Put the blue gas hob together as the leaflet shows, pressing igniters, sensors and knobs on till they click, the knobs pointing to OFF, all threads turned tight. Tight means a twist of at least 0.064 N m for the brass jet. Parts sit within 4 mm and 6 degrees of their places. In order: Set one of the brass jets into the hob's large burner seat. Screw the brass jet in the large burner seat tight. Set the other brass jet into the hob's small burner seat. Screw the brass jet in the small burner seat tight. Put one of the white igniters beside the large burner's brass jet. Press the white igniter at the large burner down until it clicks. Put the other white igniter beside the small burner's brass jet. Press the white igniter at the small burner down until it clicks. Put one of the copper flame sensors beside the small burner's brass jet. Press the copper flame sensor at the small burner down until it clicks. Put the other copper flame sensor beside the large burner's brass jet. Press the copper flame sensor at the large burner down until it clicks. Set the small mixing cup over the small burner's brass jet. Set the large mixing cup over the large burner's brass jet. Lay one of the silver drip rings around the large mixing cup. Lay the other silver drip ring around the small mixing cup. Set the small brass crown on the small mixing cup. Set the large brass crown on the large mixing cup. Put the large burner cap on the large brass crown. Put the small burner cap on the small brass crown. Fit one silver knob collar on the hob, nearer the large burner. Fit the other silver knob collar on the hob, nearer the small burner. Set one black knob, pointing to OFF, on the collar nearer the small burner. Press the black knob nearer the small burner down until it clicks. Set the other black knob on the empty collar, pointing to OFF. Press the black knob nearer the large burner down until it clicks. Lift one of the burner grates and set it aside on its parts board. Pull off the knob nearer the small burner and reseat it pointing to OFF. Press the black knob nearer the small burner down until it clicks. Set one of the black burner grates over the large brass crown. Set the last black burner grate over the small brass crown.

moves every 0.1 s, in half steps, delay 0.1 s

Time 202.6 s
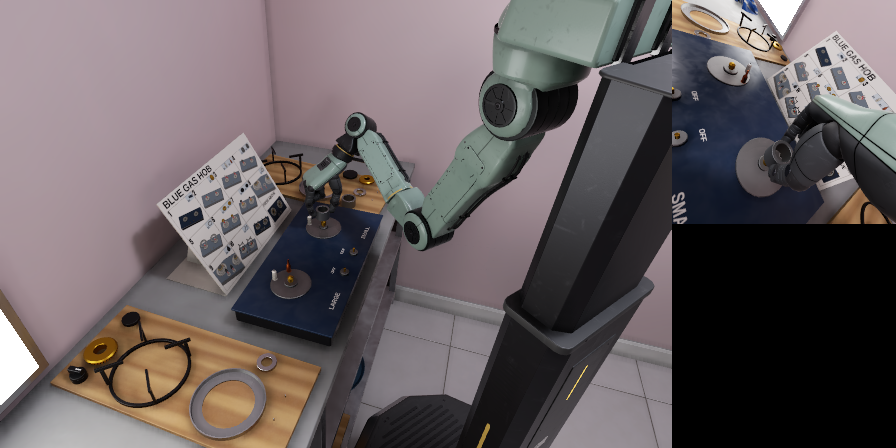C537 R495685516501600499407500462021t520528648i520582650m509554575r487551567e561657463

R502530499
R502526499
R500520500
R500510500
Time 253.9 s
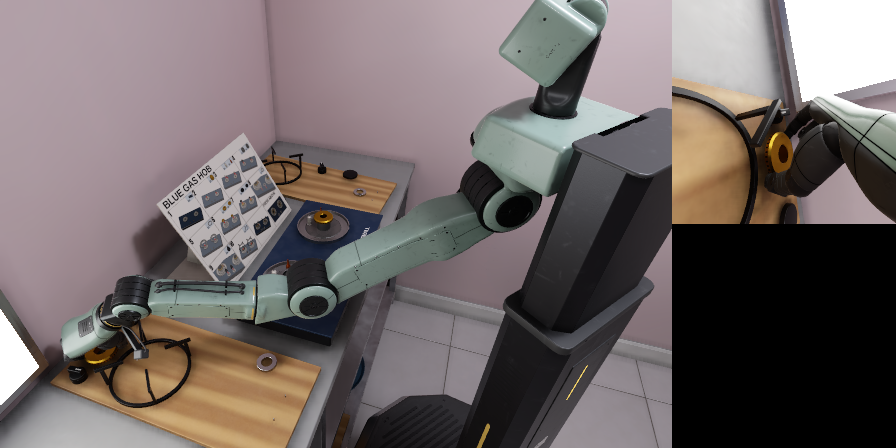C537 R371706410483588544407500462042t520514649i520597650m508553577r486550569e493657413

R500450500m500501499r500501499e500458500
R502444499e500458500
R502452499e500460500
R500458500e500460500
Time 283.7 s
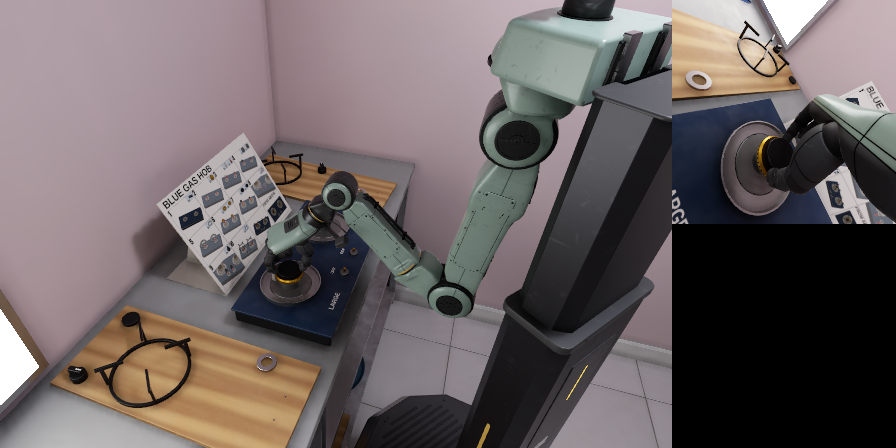C537 R476684455496598519402500481032t519521648i519590650m508554576r486552567e572677430

R506508499
R505508502
R505508504
R501510506
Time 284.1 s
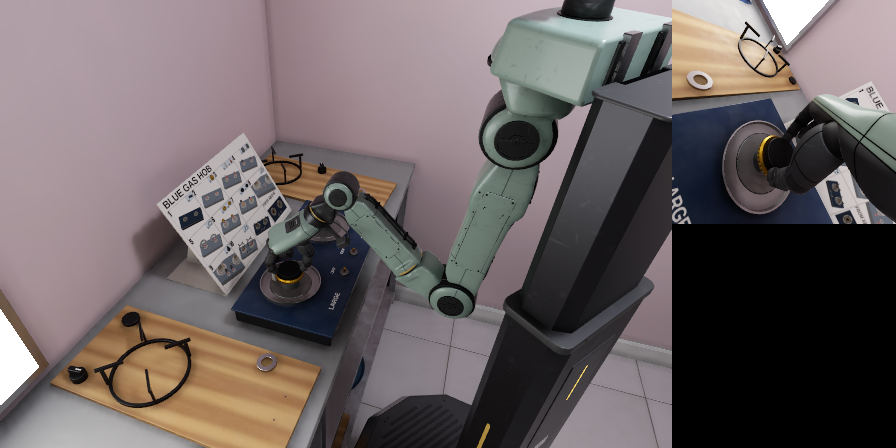C537 R476684455496598519402500481031t520522648i519591650m508554576r486552567e572677430

R498510505
R497510504
R499510503
R502512499
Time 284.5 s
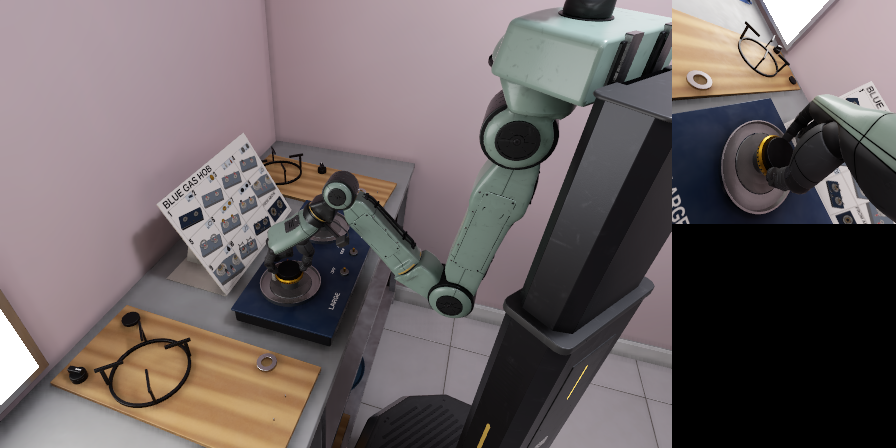C537 R476684456496598519402500481031t521522648i519591650m508554576r486552567e572677430

Rt500518497
hold
hold
R503506501
R503502501t500514498i502486498
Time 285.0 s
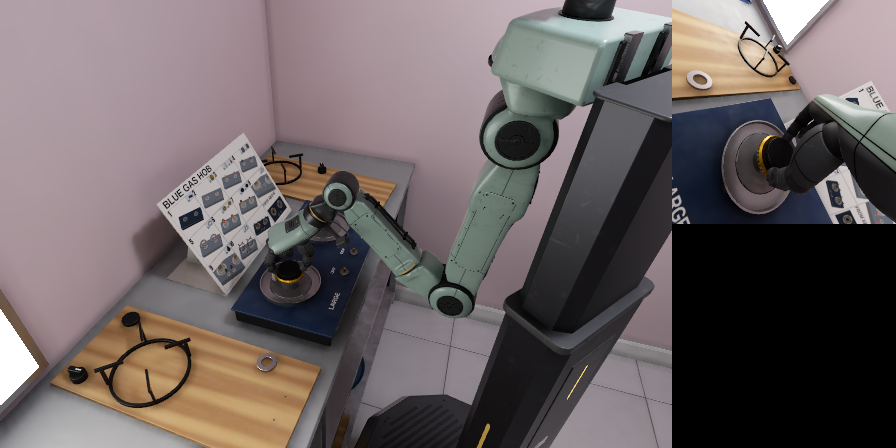C537 R476684456496598519402500481031t520522648i519591650m508554576r486552567e572677430

Rt500504500i501495500
Rt500499500i500500499
Ri500501500
Rt500499500
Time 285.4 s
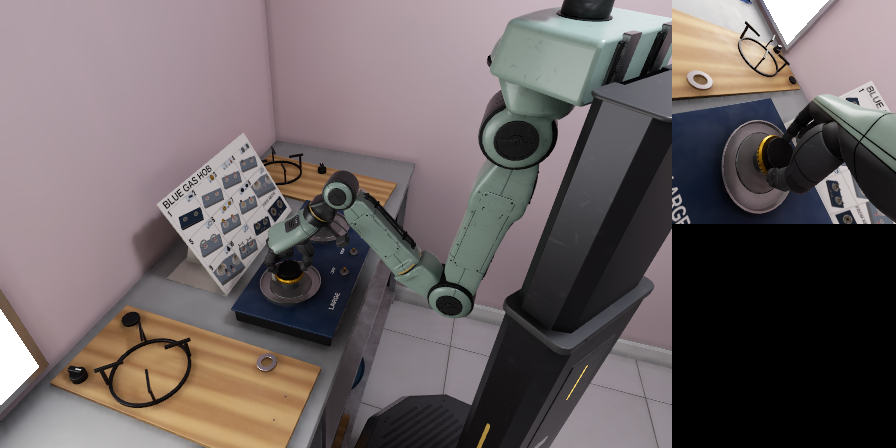C537 R476684456497598519402500481033t520521649i519592649m508554576r486552567e572677430

R500502500i500501501
Rt500497500i500503500
Rt500494500i500506500m500499504r500498503
Rt500494500i501506500m500498508r500497507
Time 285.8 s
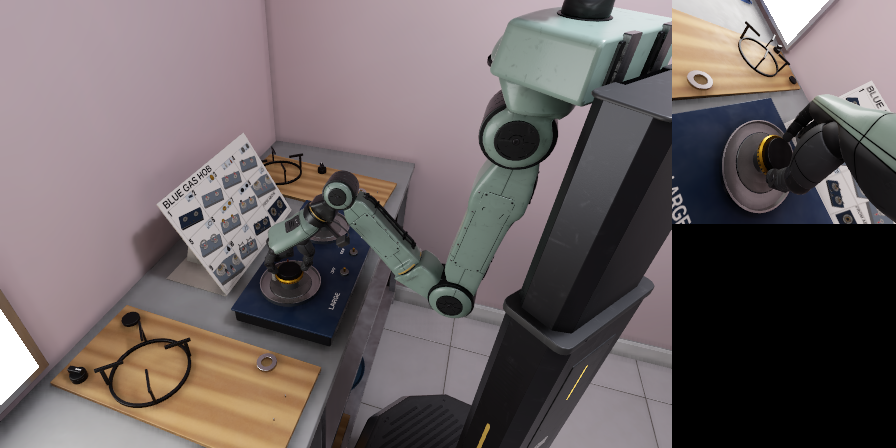C537 R476684456497598519402500481036t520519649i519594650m508554576r486552567e572677430

Rt500497500i501506500m500499510r500497508
Rr500498508
Ri501501500m500501506
Ri500498500r500500503
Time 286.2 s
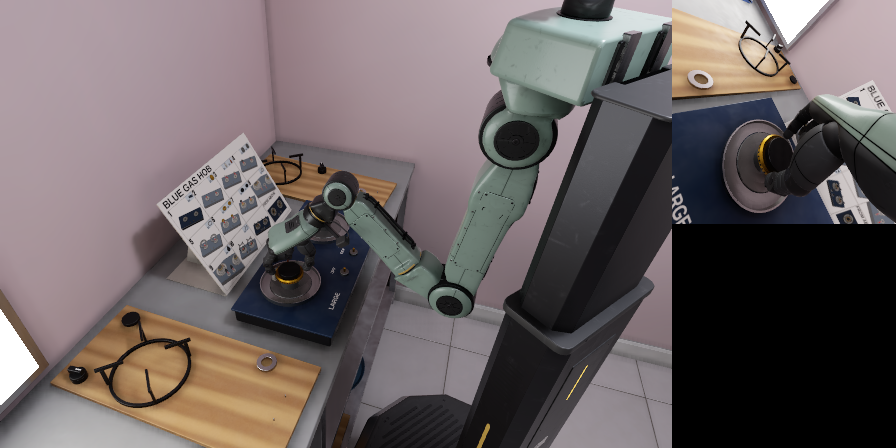C537 R476684456497598519402501481043t520515649i520601650m508552586r486548577e572677430

R500496500i500497500r500500502
R500492500
R500486500
R500478500
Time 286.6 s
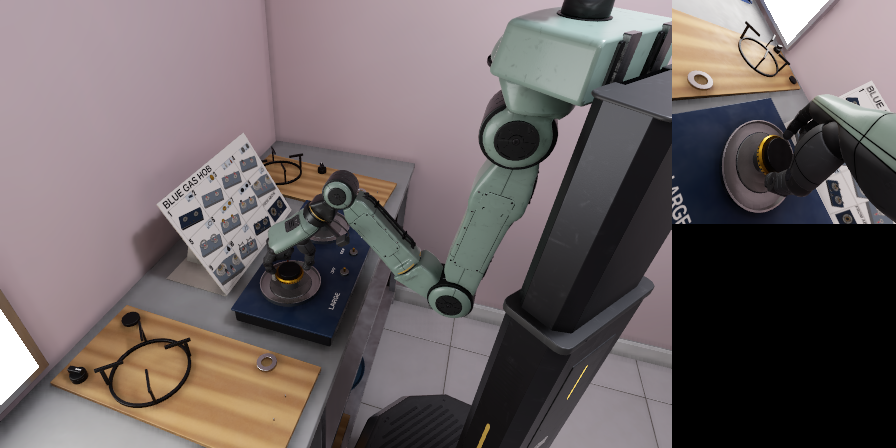C537 R476683456497598519402501481042t520515649i520598650m508553589r486548580e571677431

R500470500m500500501
R500468500
R500482500
R500494500
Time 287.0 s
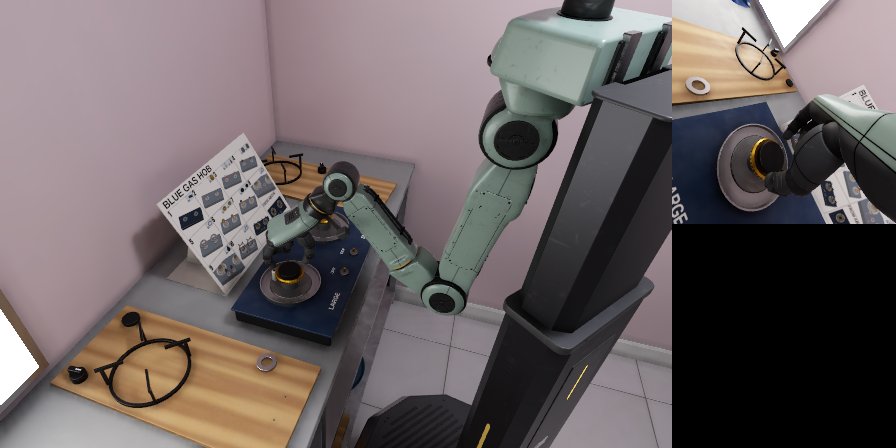C537 R477677456497598519402500481042t520515649i520598650m508553590r486548580e568676432

hold
hold
R510494522500506500500
R520488546500512500500
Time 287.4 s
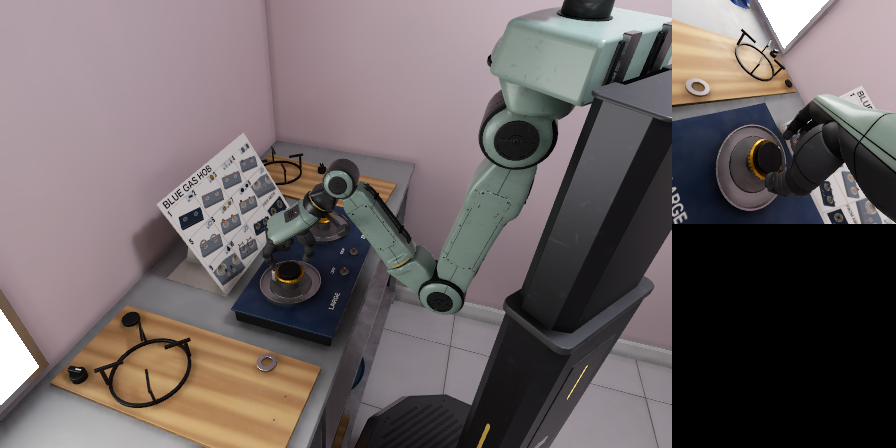C537 R477677456497598519402501481042t520515649i520598650m508553590r486548580e567676432

R530484568499520503500
R536480585501524502500
R540478587502526499500
R537478582501524497500
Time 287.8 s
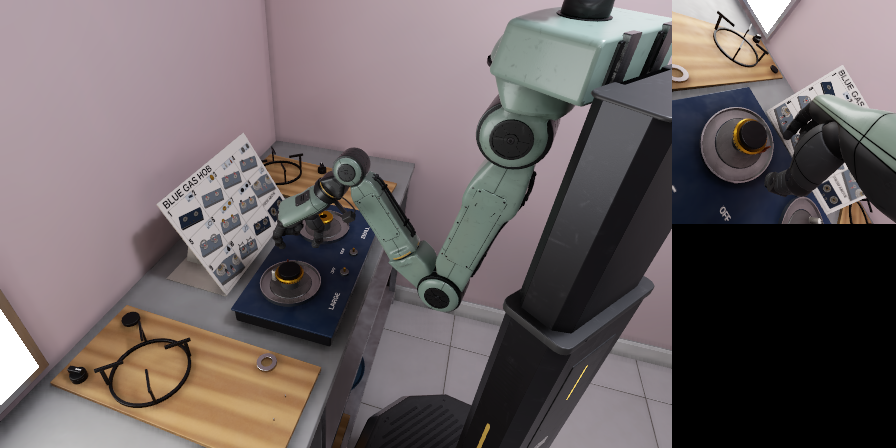C537 R484672472499598519400499497042t520515649i520598650m508553590r486548580e566676436

R528484565501520497500
R518490542501514497500
R509494520
hold
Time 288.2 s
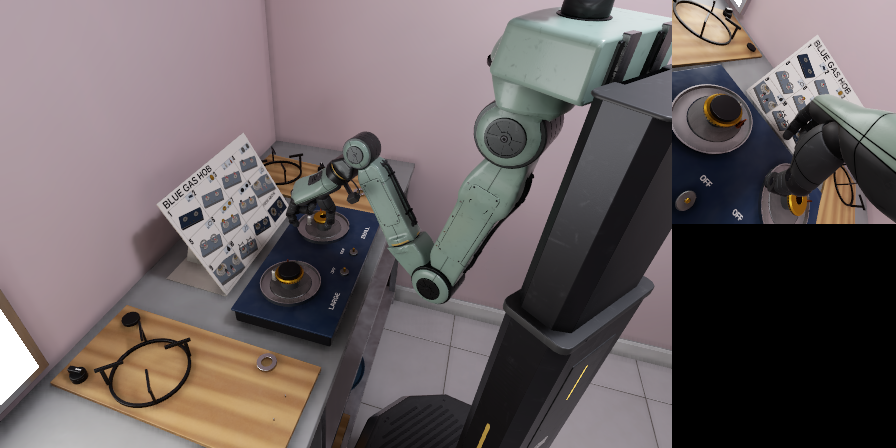C537 R489669484502598518400500510042t520515649i520598650m508553590r486548580e565675440

hold
hold
hold
B494500505
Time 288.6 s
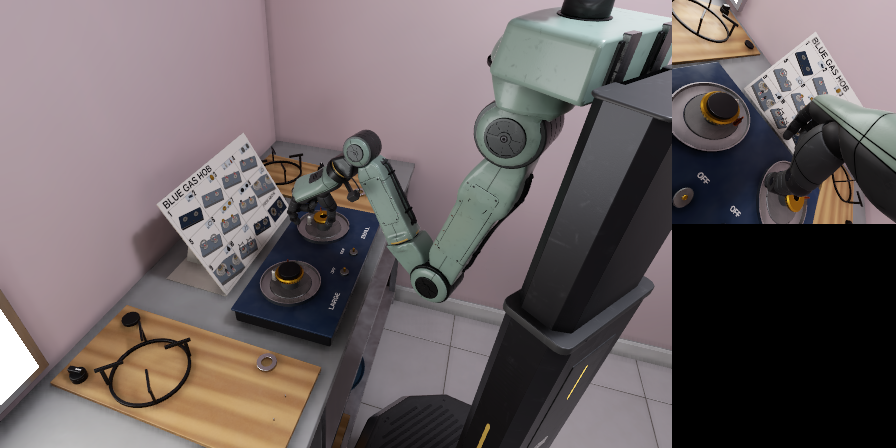C537 R490669485503598519401501510042t520515649i520598650m508553590r486548580e564675440

B483500515
B471499526
B461499534
B453498539
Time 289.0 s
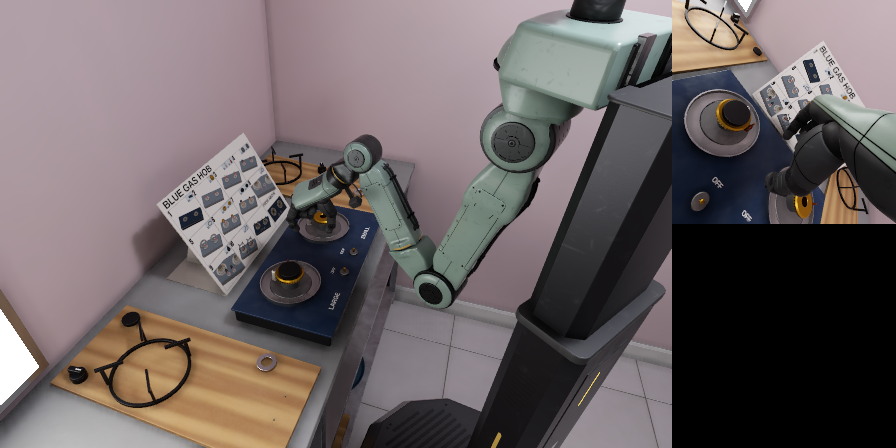C537 R490669475502598518400501505042t520515649i520598650m508553590r486548580e567675433

R501498497 B448498544
B446498546
B447498546
B450498543
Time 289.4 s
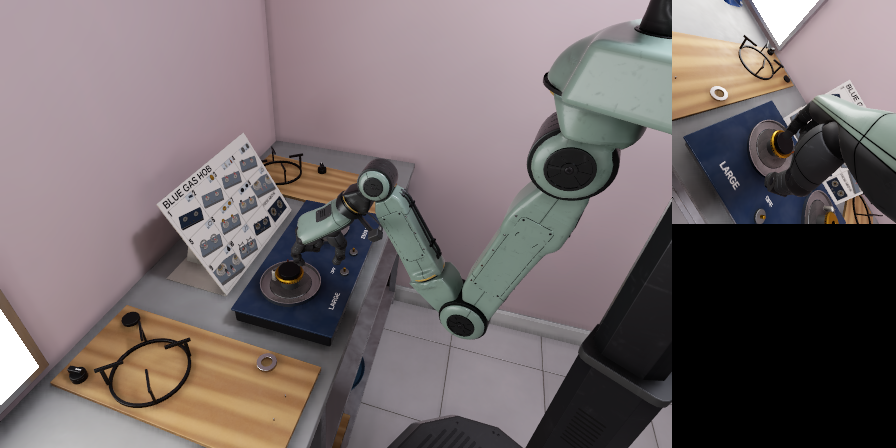C537 R497669438499598519400501490042t520515649i520598650m508553590r486548580e581675406

B456498538
B465499530
B476499521
R497502507 B487500511
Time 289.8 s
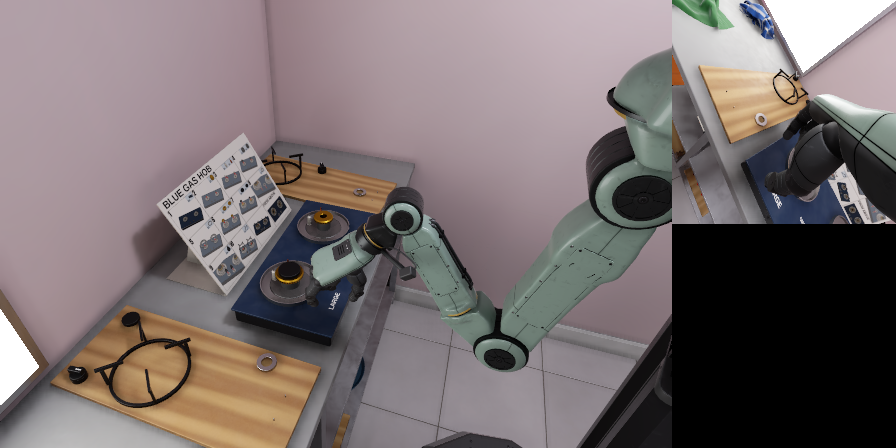C537 R505669414497598519402501480042t520515649i520598650m508553590r486548580e589675394

B498500506
B506500510
B512500521
B518500533
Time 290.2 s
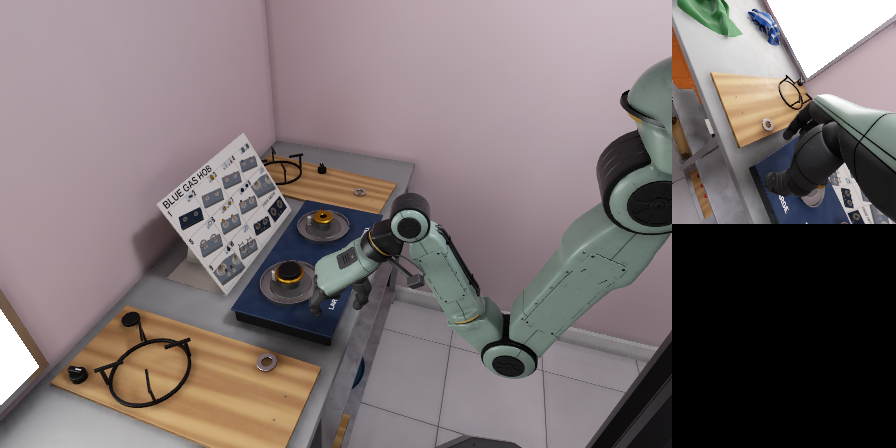C537 R505669409496598519403501477042t520515649i520598650m508553590r486548580e589675392

R498502498 B523501543
R498502498 B528501551
B531501555
B534502559
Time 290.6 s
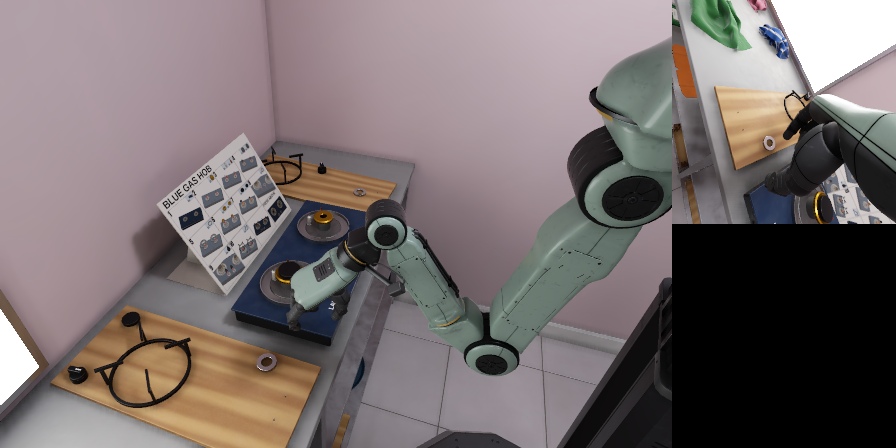C537 R492669399494598518407501464042t520515649i520598650m508553590r486548580e576675393

B535502562
B535502561
B534502559
B532502556
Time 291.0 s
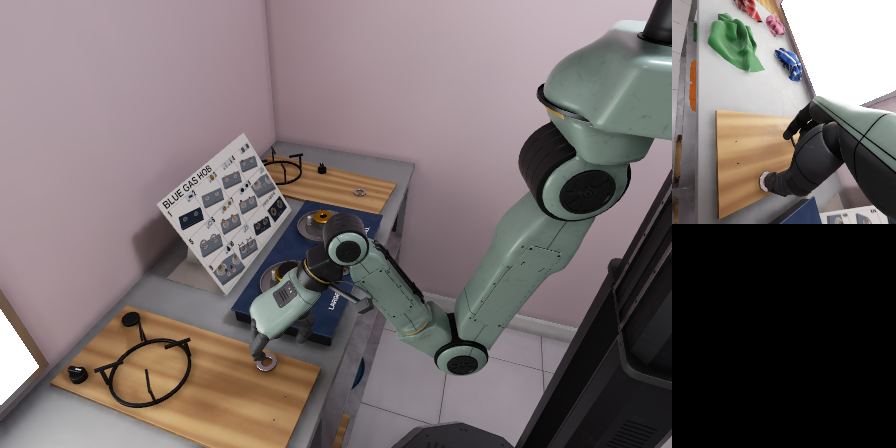C537 R476669381491598516415501447042t520515649i520598650m508553590r486548580e560675391

B529502551
B525501544
B520501534
B515501525
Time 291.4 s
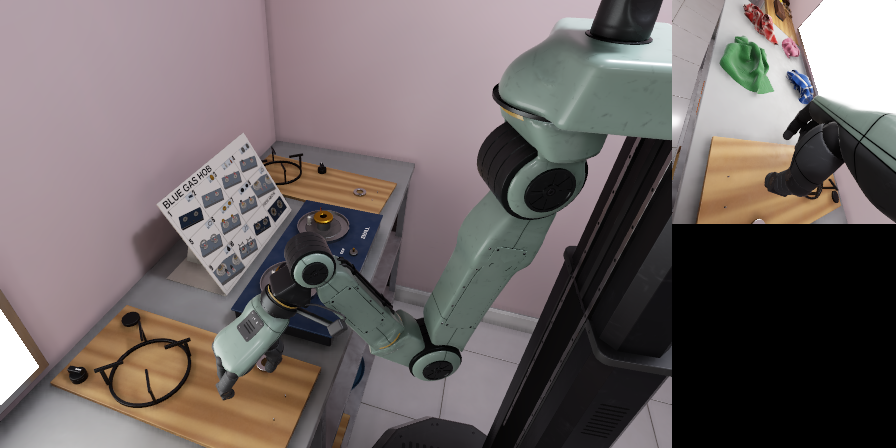C537 R466669365488598515424501435042t520515649i520598650m508553590r486548580e549675388

B509500514
R501498503
hold
hold
